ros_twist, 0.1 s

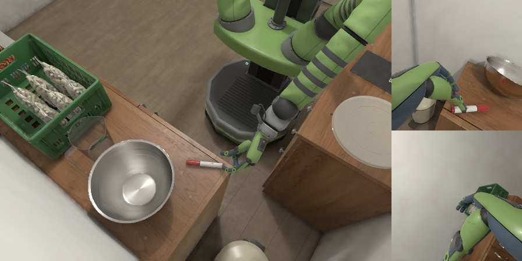R 443 -301 1241, 71 71 -3, 70 -71 -4, 118, tips 15 -28 141, 23 110 144, 6 110 144. L 726 200 874, 44 -58 -69, -80 -60 -2, 18, tips 17 -18 147, 15 -70 144, 6 -33 82. Camera 1039 326 1696, -37 -29 -88, -60 80 -1

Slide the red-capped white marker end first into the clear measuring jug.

right_twist: {linear: {x: 0.000, y: 0.000, z: 0.000}, angular: {x: 0.00, y: 0.00, z: 0.00}}
right_gripper: {position: 0.118}
right_thumb: {thumb_x: 0.000, thumb_y: 0.000, thumb_z: 0.000}
right_index: {index_x: 0.000, index_y: 0.000, index_z: 0.000}
right_middle: {middle_x: 0.000, middle_y: 0.000, middle_z: 0.000}
left_twist: {linear: {x: 0.011, y: -0.013, z: -0.057}, angular: {x: -0.04, y: -0.05, z: 0.05}}
left_gripper: {position: 0.019}
left_thumb: {thumb_x: 0.000, thumb_y: 0.000, thumb_z: 0.000}
left_index: {index_x: 0.000, index_y: 0.000, index_z: 0.000}
left_middle: {middle_x: 0.000, middle_y: 0.000, middle_z: 0.000}
